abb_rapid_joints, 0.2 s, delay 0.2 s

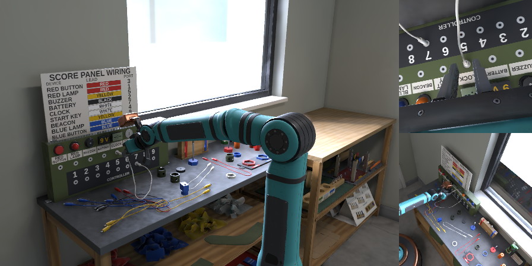R joints -11 -6 110 -7 21 9, 764 128 1011, 81 11 -58, -14 99 0, 25. Camera -524 739 1508, 76 -58 -28, -61 -80 1
MoveAbsJ [-11.1,-5.5,110.1,-7.1,20.6,8.6], vmax, fine, tool0;
g_MoveTo 24.6;

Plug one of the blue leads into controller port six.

MoveAbsJ [-18.8,-10.4,118.1,-32.3,21.1,38.6], vmax, fine, tool0;
